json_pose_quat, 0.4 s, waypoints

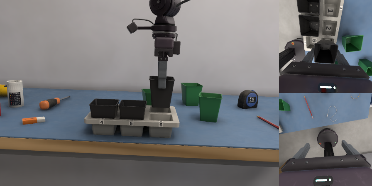R 376 22 342, 0 0 -100, 0 -100 0, 110. L 485 485 131, 0 0 -100, 100 8 0, 68. Camera -223 453 247, 97 13 -21, 14 -99 3
{"right": {"position": [0.376, 0.022, 0.342], "rotation": [0.001, 1.000, 0.000, -0.001], "gripper": 0.110}, "left": {"position": [0.485, 0.485, 0.131], "rotation": [0.000, -0.679, -0.734, -0.002], "gripper": 0.068}}

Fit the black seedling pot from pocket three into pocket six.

{"right": {"position": [0.375, 0.023, 0.342]}, "left": {"position": [0.427, 0.481, 0.135], "rotation": [0.001, -0.678, -0.735, 0.000], "gripper": 0.064}}
